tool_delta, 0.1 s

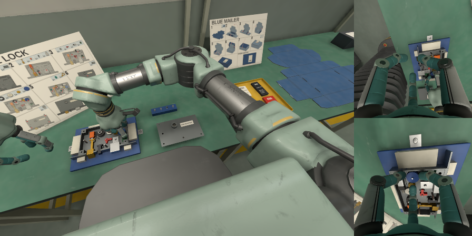R -235 497 284, -4 100 7, -33 6 -94, 33, tips 0 -26 147, 20 11 146, -21 12 147. L -409 367 145, 0 100 0, -59 0 81, 41, tips 0 21 147, 18 -11 147, -37 -22 146. Base. Camera 537, 0 82 57, 100 0 0

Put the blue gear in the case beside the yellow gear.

R499499499500500500507t500499500i506503502m497502501 L500500500500500500499t500500500i501500500m500500500 B500500500
